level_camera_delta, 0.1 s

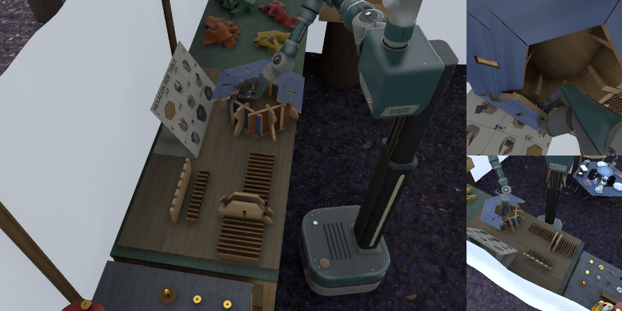R -27 1215 1330, -99 13 0, 13 98 -18, 7, tips 14 34 124, 24 56 126, 6 57 125, -10 43 56, -22 42 51. Base. Camera 2191, -3 78 63, 100 4 0

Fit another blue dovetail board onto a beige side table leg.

R502500501500500500493t501518494i498490496m499493497r500499500l500500500 B500500500
